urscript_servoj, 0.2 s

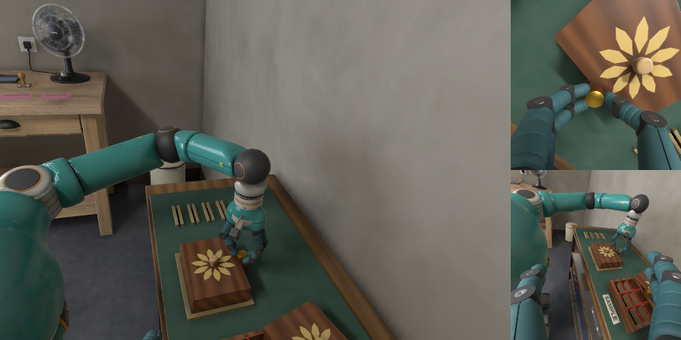R joints 29 68 77 144 -40 76 -100, 244 -206 1121, 36 88 -29, 92 -28 28, 126, tips 0 -75 146, 12 74 147, -12 74 147. L joints 120 52 -63 93 -82 103 -150, 523 85 934, 0 1 -100, -77 64 0, 17, tips 0 18 146, 12 -16 146, -12 -16 146. Torso joints 347. Base. Camera 311 -433 1481, 34 80 -50, 94 -33 11
servoj([0.5107, 1.1905, 1.3379, 2.5110, -0.6911, 1.3243, -1.7484]) # right
rq_move(0) # right
set_thumb([0.000, -0.075, 0.146]) # right
set_index([0.012, 0.074, 0.147]) # right
set_middle([-0.012, 0.074, 0.147]) # right
servoj([2.0895, 0.9078, -1.1065, 1.6289, -1.4246, 1.8051, -2.6180]) # left
rq_move(221) # left
set_thumb([0.000, 0.018, 0.146]) # left
set_index([0.012, -0.016, 0.146]) # left
set_middle([-0.012, -0.016, 0.146]) # left
set_torso([0.347])
set_base([0.000, 0.000, 0.0000])

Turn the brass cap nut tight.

servoj([0.5094, 1.1859, 1.3362, 2.5129, -0.6922, 1.3258, -1.7502]) # right
servoj([2.0961, 0.9104, -1.1159, 1.6284, -1.4194, 1.7989, -2.9073]) # left
rq_move(215) # left
set_thumb([0.000, 0.020, 0.146]) # left
set_index([0.012, -0.018, 0.146]) # left
set_middle([-0.012, -0.018, 0.146]) # left
set_torso([0.348])
